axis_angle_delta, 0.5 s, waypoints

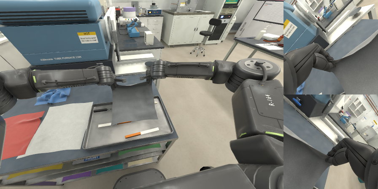R 604 -151 118, 16 0 -99, 99 0 16, 0, tips 13 31 105, 18 40 105, 4 40 105, -11 41 102, -23 41 92. L 604 62 116, 16 0 -99, -99 0 -16, 0, tips 12 -32 105, 17 -40 105, 4 -41 105, -11 -39 101, -23 -41 92. Base. Camera 133 -16 503, 68 -13 -72, -19 -98 0

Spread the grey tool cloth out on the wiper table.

right position: 5.6 1.3 1.4; rotation: -0.01 -1.00 0.00 8.6; thumb: 0.1 1.1 -0.4; index: -0.1 -0.5 -0.2; middle: 0.0 -0.2 -0.1; ring: 0.1 -0.1 0.0; little: 0.0 0.0 0.0
left position: 5.6 1.4 1.5; rotation: 0.03 -1.00 0.00 8.7; thumb: 0.1 -1.1 -0.4; index: -0.1 0.6 -0.2; middle: 0.0 0.2 -0.1; ring: 0.0 0.0 0.0; little: 0.0 0.0 0.0
base: 0.0 0.0 0.0
